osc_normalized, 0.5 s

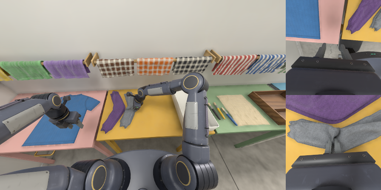R 495 58 21, 2 42 -91, 100 -5 0, 7. L 290 360 171, -1 0 -100, 0 -100 0, 48. Base. Head -3 49. Camera 51 -3 691, 66 -3 -75, -5 -100 0

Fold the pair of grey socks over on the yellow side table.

[-0.004, -0.056, 0.320, -0.128, 0.010, 0.013, 0.89, 0.000, 0.000, 0.000, 0.000, 0.000, 0.000, 0.12, 0.000, 0.000, 0.000, 0.000, 0.000]
